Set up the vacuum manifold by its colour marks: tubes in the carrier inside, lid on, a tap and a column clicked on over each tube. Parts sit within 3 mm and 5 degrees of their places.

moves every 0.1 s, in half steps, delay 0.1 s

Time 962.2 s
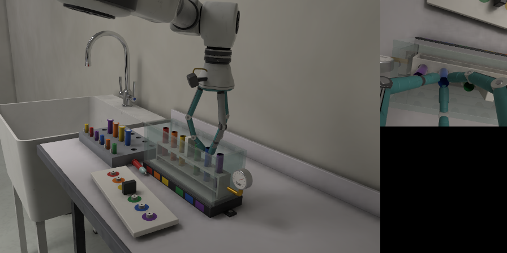C518 R516576428499600499467501595012t500487699i511507699m490506699e472491349

R497500503e504500510
R497502500e502498506
hold
R496502498t500503500i496497499m504497499
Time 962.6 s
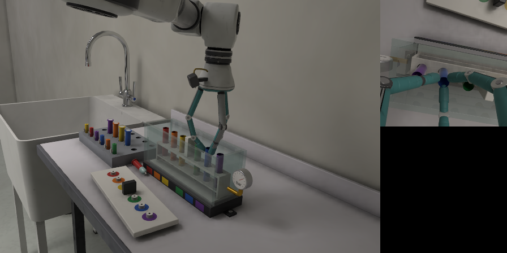C518 R516576429498600498467501595012t500487699i511507699m491506699e472490350

Rt500501500i498499500m501499500
Rt500499500i500501500m499500500
Ri501501500m498501500
Rt500498500i501501500m497502500
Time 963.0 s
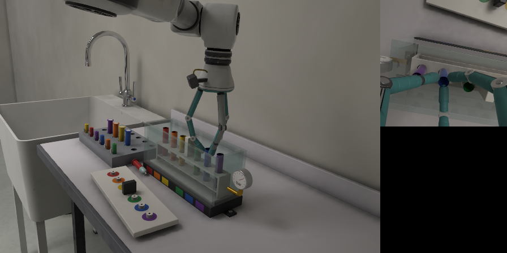C518 R516576429498600498467501595014t500486699i512507700m490506699e472490350

Rt500498499i502501499
Rm496502501
Rt500499500i501501500m495503501
Rm494503501
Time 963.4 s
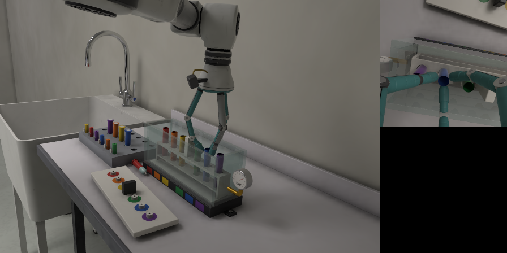C518 R515576429498600498467501595016t500484699i514508699m490506698e472490350

R499494501m494504501
R499486501m493504502
R499474501
R497464500m494503502
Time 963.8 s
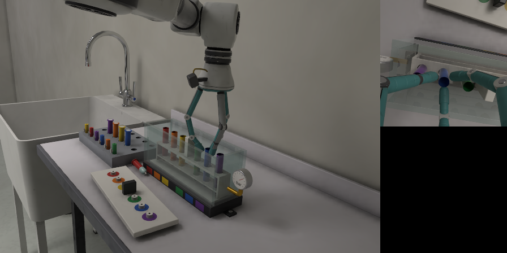C518 R515576429498600498467501595019t500483699i515509699m489508698e472490350

R497460500
R497460500i501500500m501499500
R497470500t500499500
hold
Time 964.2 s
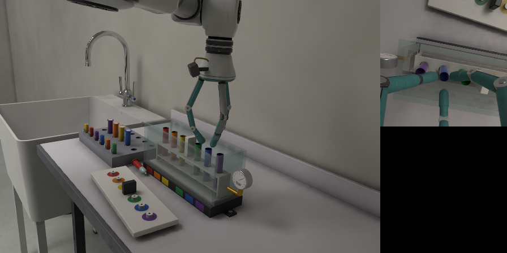C518 R516570429498600498467501595022t500483699i515509699m484510700e472489350

hold
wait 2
R496492501
R496486501500502500500
R494472500500504500500
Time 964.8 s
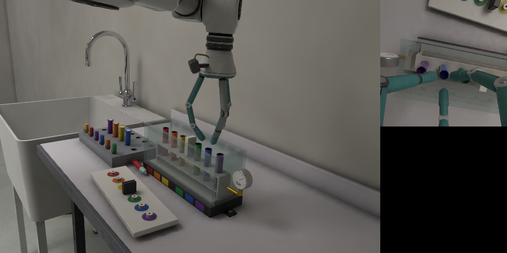C518 R516568429498600498467501595023t500482699i515509699m485509700e472488350

R493460501500508500500t500497500i503502500m498501499
R490458501500518500500t500496500m497502499
R484466503500528500500t500497500
R479478503499538499500m498501500
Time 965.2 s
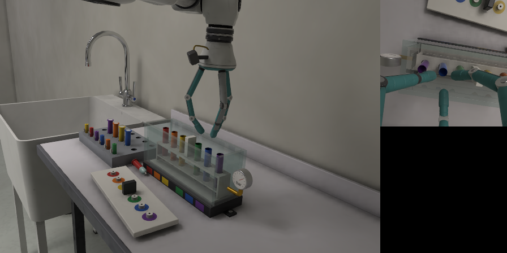C518 R515563429498600498472501596027t500480699i518510700m483510699e472487349

R474486501500544497500
R467492500500546497500
R463498498500548497500
R456502496500548500500
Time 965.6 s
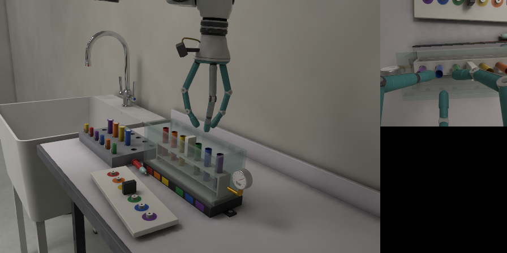C518 R512561429499600499495501600030t500479699i518511700m482511699e471486348

R453504496500548500500
R448508493500548500500
R444510491500548500500
R438514488500546500500
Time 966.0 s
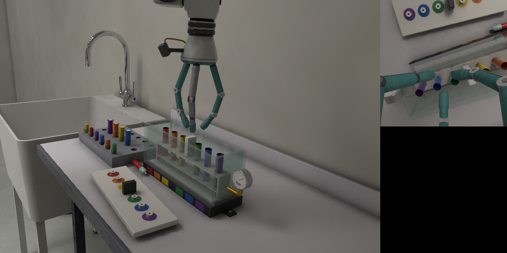C518 R505562429499600499523501597030t500479699i518511700m482511699e470486344

R434516486500546500500
R429522486500548497500
R423526483499548499500
R419530481501548499500
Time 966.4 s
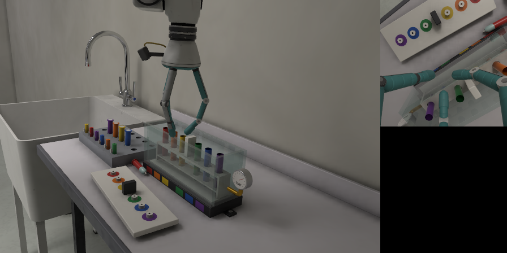C518 R495565427499600499548501588030t500479699i518511700m482511699e468485340

R415536480500548500500
R411546478501548499500
R408560478500546500500
R415576477500542500500
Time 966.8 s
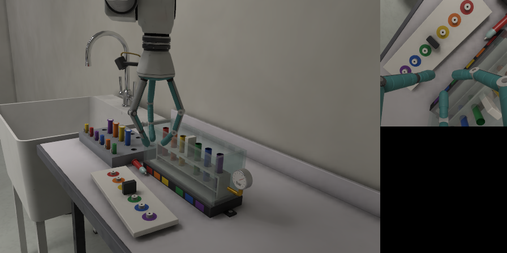C518 R481571423500600499570500571030t500479699i518511700m482511699e466483335

R427586482501534501500
R450582489501522501500
R472568493
R487542498
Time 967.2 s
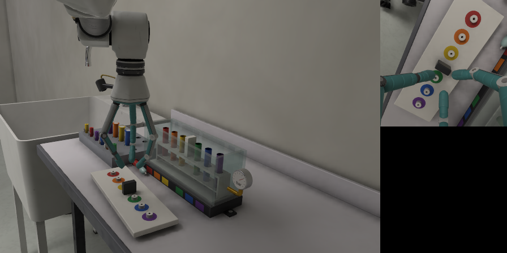C518 R469585420500600499584500555030t500479699i518511700m481511699e465485333

hold
hold
hold
hold
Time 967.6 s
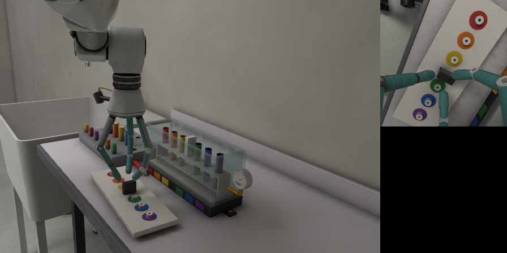C518 R468591420500600500584500554030t500479699i518511700m481511699e465487334

R497504500
R497512500
R497524500
R497532500
R497534500
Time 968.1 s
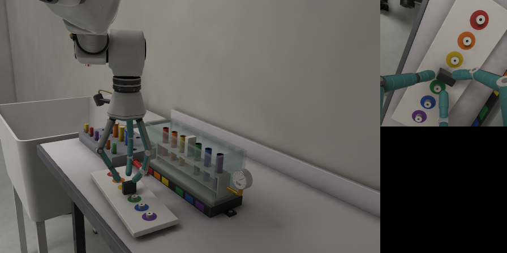C518 R468593420500600500584501554030t500479699i518511700m481511699e465488334

R496530498500502497500
R497518500
hold
R497500500500500500500
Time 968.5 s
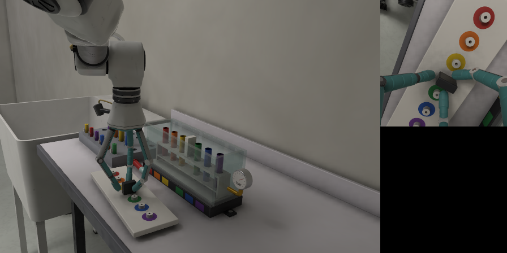C518 R468598420500600500585500553030t500479699i518511700m481511699e466490336

Rt500502500i498498500m501499500
Rt500504500i496497500m503498500
Rt500504500i496497500
Rt500504500i495498500m503498500
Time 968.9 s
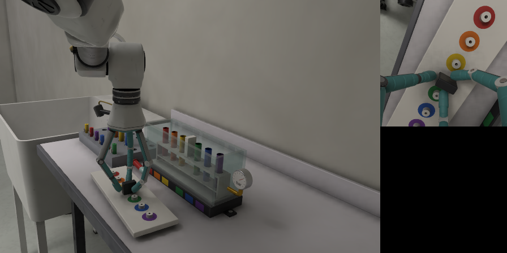C518 R468598420500600500585500553024t500481699i516509700m483510699e466490336

Rt500504500i495498500m503498500
Rt500505500i495498500m503498500
Rt500499500i499500500m503498501
Rm503498501
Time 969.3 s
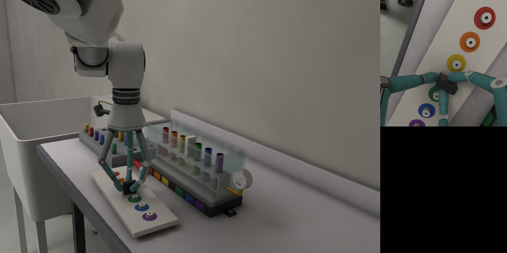C518 R468598420500600500585500553016t500485700i512507700m487508699e466490336

Rt500501500i498499499m501500500
Rt500510498i488493496m509495496
Rt500518494i479488491m519490491
Rt500522492i473484487m525486488
R497492500t500520492m525486488
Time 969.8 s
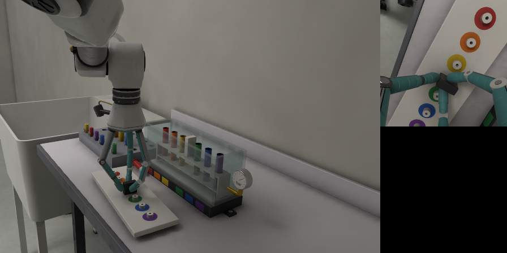C518 R468598420500600500585500553012t500487699i510506699m489506699e466490336

R497466500
R497436500t500518493i474485487
R497404500
R496384501
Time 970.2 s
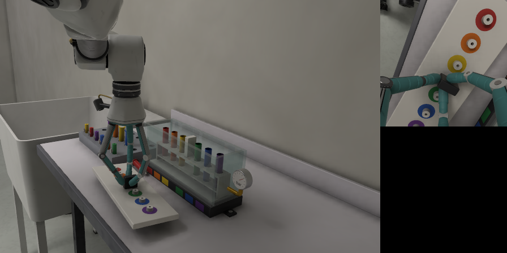C518 R468593420500600500585500553011t500489698i510506699m489506699e465488335

R496374501
R501372504
R518378511500498500500
R538388522
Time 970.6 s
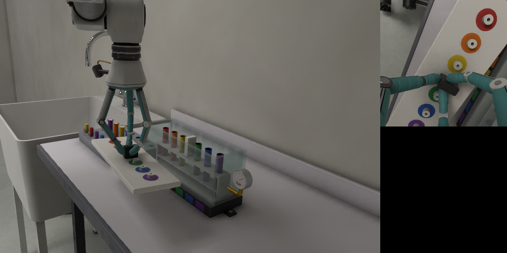C518 R469573420500600500585500553011t500489698i510506699m489506699e464482331

R560404535501498499500i473485487m526487488
R577418544501496499500
R586436552e528512550
R595448555500494497500
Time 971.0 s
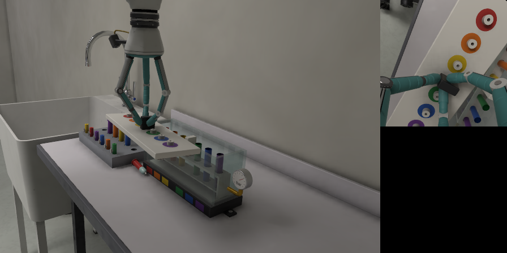C518 R479558426501600501584499555011t500489698i510506699m489506699e465481334

R599460559502494496500
R597472561502492496500
R583492557503492495500
R565512549503490495500
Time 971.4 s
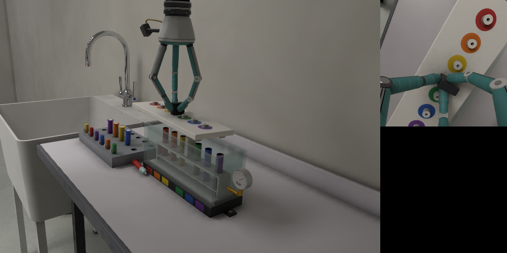C518 R494552435501600501582498557011t500489698i510506699m489506699e471484345

R541530533503492495500
R519538518t500517494i472486487m526488489
R505530506
hold
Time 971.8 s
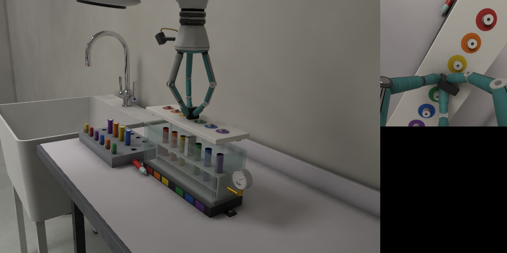C518 R503556441503600503579496561011t500489698i510507699m489506699e473488352

hold
hold
Rt500516494i472485486m527488488
hold
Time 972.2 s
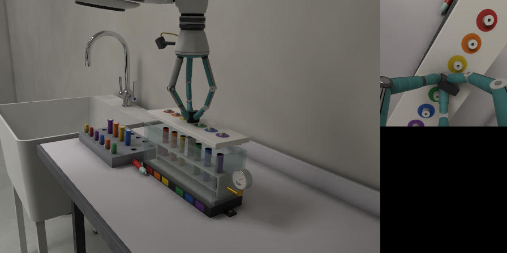C518 R503559442504600503579495561011t500489698i509507699m488507699e473489352

R493496498500498497500
R490496498502496496500
R489498497502494496500
R489502497502494496500
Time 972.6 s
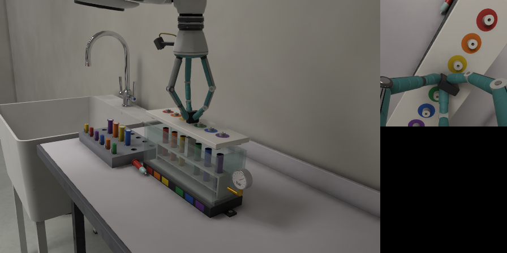C518 R503559442505600503578495562011t500489698i510507699m489507699e473489351

R492506497
R493510498
R496514498
R497516500
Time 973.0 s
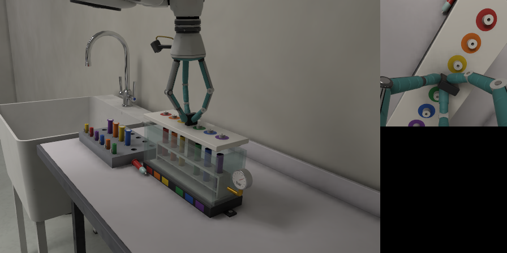C518 R502561441506600504577493564011t500489698i510507699m489507699e472489350

R497516500
R496514501i471486486m528489488
R494510500
hold
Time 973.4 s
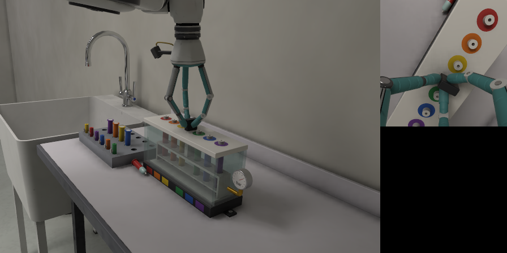C518 R502564441506600504577493564011t500489698i510507699m489507699e472489350

R497500500
R497500500
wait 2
Rt500507498i485493494m514494495
Rt500499500i500500501m500500501
Ri501500500m499500500
R497502500t500499500i501501500m499501500
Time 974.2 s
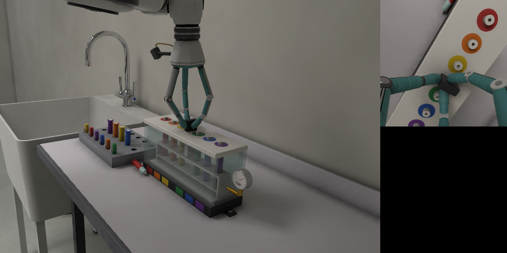C518 R502565441506600504577493564014t500488698i511508700m487508700e472490350

Rt500498500i501501499m499501499
Rt500497500i502501500m498501500
Rt500493501i507504500m495503500
Rt500494501i506503500
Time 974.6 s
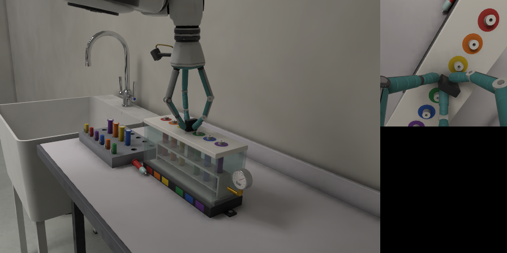C518 R502565441506600504577493564019t500485698i513509700m485509699e472490350

Rt500495501i504501500
Rm499500500
R497494500
R497490500
R497480500
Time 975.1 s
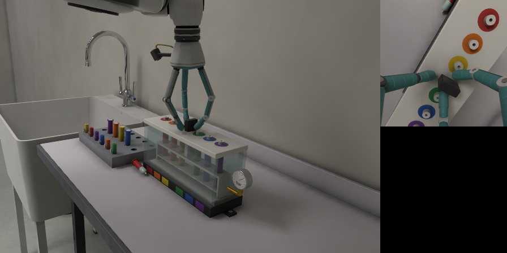C518 R502565441506600504577493564029t500479699i518511700m481511700e472490350

R496468498
R493456501500498500500
R488448505500496500500
R468450521500490500500i499499500m501500500e505490512
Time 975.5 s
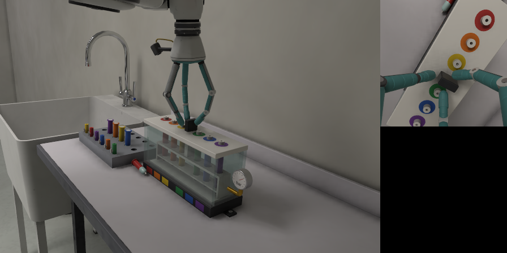C518 R502561441506600504577493564029t500479699i518511700m481511700e472489350

R442462543499480501500t500506499i493495498m507496498e510496529
R414482563496470501500t500502500i498499500m502499500
R396500576496462501500t500503499i496498499m504498499
R389514583496460501500t500510497i488493496m512493496
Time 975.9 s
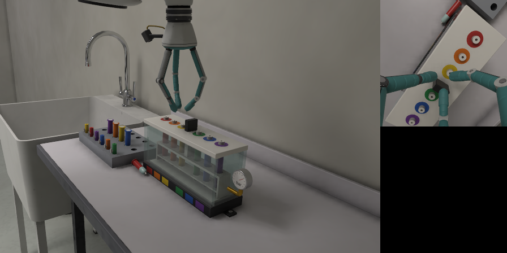C518 R495555447505600504570493571020t500483699i514508699m485508698e473488354

R386522586496458501500t500502499i497498499m503498499
R386528586496458501500t500506499i492495498m508495498
R386532586499458501500t500494502i508505503m492504503e505532587
R386538583499460501500t500495502e501534588
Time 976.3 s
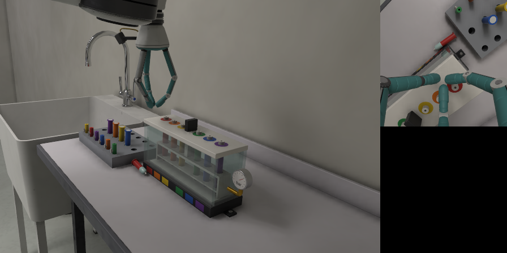C518 R479558459504600503554495584008t500488697i508504697m492505697e476494368

R388540581499460501500e498530591
R388544581497460503500
R391546582497460503500
R392552580499460501500i501500500
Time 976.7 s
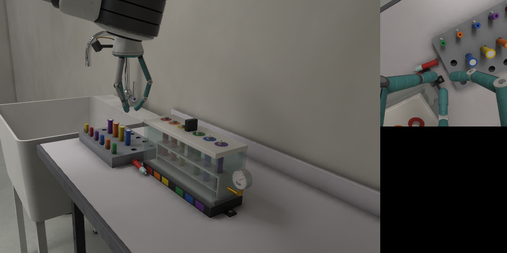C518 R458565475503600502530498595021t500483699i514508699m485508699e475499385

R392556577499462501500
R396560576500462503500
R401566572500464503500
R416568559500470503500
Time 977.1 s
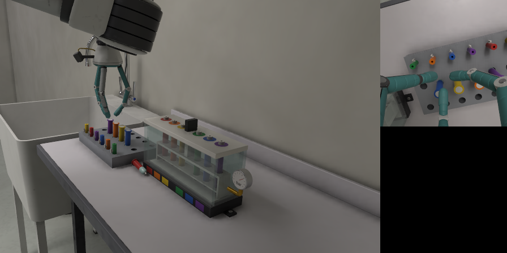C518 R440575488501600500508499600021t500483699i515508699m485508699e471507402

R439562543500480500500
R463546525500488500500
R482526510
hold
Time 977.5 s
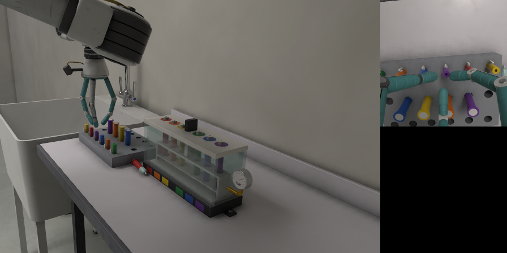C518 R429585496500600500494500600021t500483699i515508699m485508699e465513413

hold
hold
R497504500
R499512499
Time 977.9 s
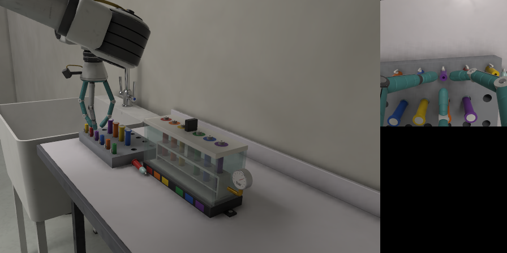C518 R429587497500600500493500600021t500483699i515508699m485508699e465514413

R499522499
R497526500
R497526500
R497522500
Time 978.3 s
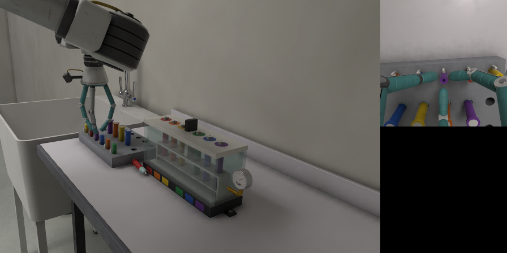C518 R429591497500600500493500600021t500483699i515508699m485508699e465515413

hold
hold
R497500500
Rt500502500i498499500m502499500
Rt500505500i496498500m504498500
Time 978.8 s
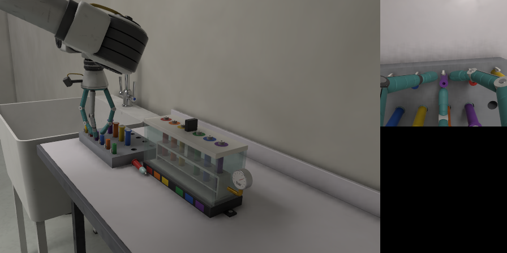C518 R429593497500600500493500600021t500483699i515508699m485508699e464517412

hold
Rt500505500i496498500m504498500
Rt500504500i496498500m504498500
Rt500504498i495497498m505497498
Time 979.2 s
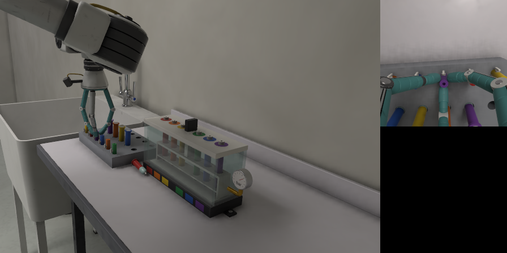C518 R429593497500600500493500600012t500488699i511506699m489506699e464517412

Rt500509496i488493495m511494495
Rt500514495i482489492m518490492
R497492500i482490492
R499468499t500512496e510480496
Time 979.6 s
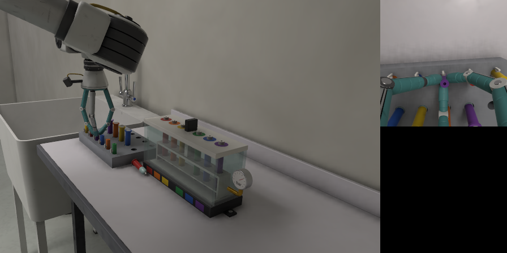C518 R429593497500600500493500600007t500491698i510506699m492505698e464517412

R503436495i482489492e517466492
R522408480e528452475
R542396460e537446454
R566396444500500500500e542442430
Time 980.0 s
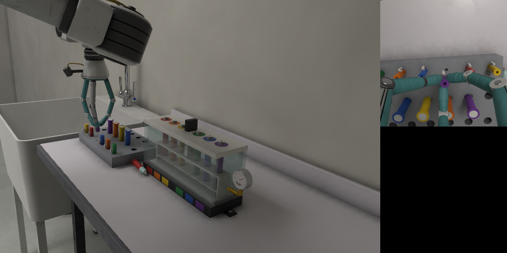C518 R430585496500600500493500600006t500491698i510506699m492504698e466512412

R578406431e540444416
R586416426e537446403
R591424422
R595432418
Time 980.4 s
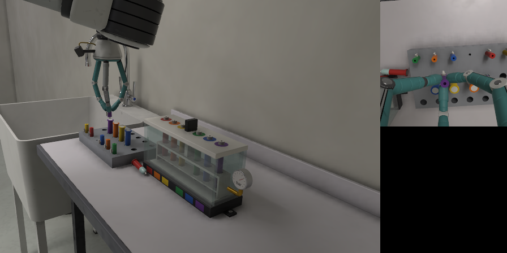C518 R444568484500600501493499600006t500491698i510506699m492504698e473503399

R597438416
R598442415
R600448414i481489491m516492493
R600450414
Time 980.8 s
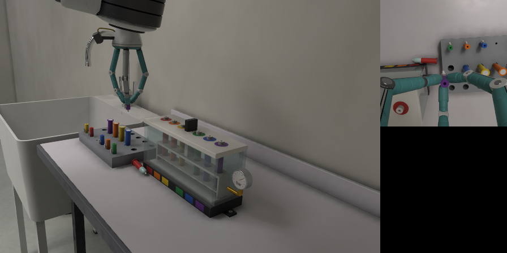C518 R461558470500600501492499600006t500491698i510506699m492504698e476495382

R603454414
R603458411
R603462411
R604468410e485466414
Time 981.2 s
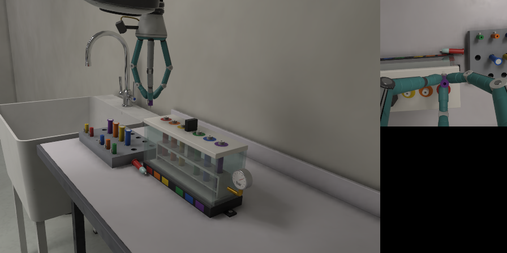C518 R479551456500600501492499600006t500491698i509506699m492505698e476490366

R604472410
R606478408
R606484408m517493493
R606492408
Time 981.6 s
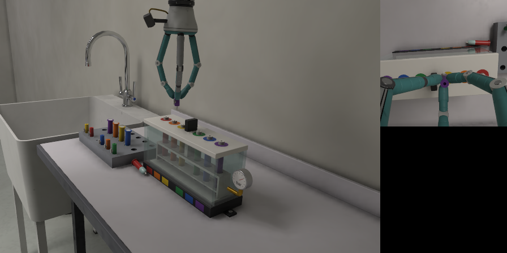C518 R495547442500600501492499600006t500491698i509506699m492505698e474485353

R604504410
R598522415
R588540424499498499500
R561552445
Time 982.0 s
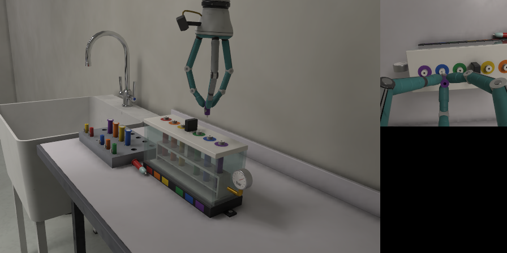C518 R515548426500600500492499600006t500491698i510506699m492505698e471483345

R534552469
R512536487501500499500
R502518496
hold
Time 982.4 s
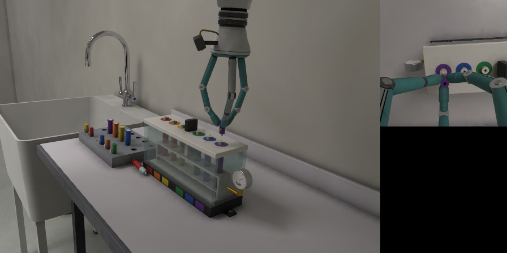C518 R521556421499600500492500600006t500491698i510506699m492505698e470484343

hold
hold
hold
R497496500501504501500
R499498499503508506500
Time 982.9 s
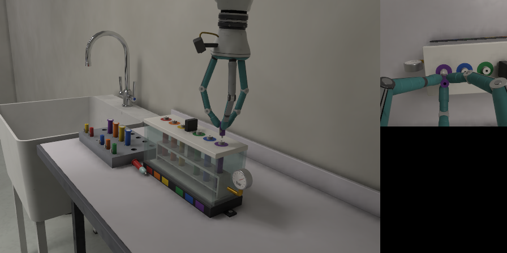C518 R522557420500600501492499600006t500491698i510506699m492505698e470484343

R500500500504510507500
R500502500
R499506499503504503500
R497510500
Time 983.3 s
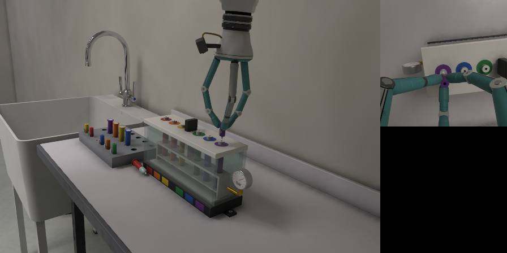C518 R522558420496600503496497600006t500491698i510506699m492505698e470484344

R496512498
R497514500
hold
hold
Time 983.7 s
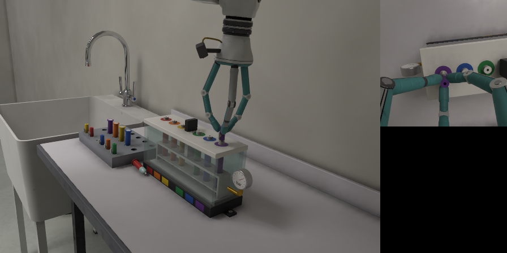C518 R522560420496600503497497600006t500491698i510505699m492505698e470485343

hold
R496500498
R496504498
R496510498
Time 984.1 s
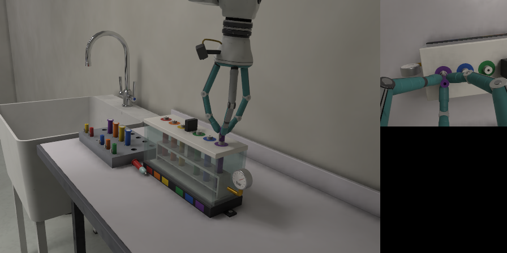C518 R522561420496600503497497600006t500491698i510505699m492505698e470485343

R497516500
R497524500
R497530500500502500500t501510496i481490491
R497530500
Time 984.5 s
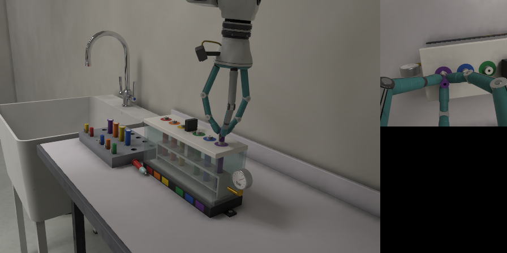C518 R522561420496600504497496600006t500491698i510505698m492505698e470485343

Rt500512495i483490493m516490493
R497518500
R497508500
R497500500
